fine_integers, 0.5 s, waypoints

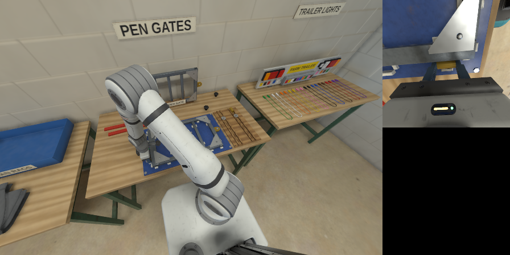R 425 268 25, 0 0 -100, -100 0 0, 45. Base. Camera -4 126 776, 60 -20 -78, -31 -95 0
42543,26830,2485,-22162,22246,3,4488,0,0,0

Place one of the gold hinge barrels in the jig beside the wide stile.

42574,26849,2451,-22158,22245,4,5988,-16,0,0
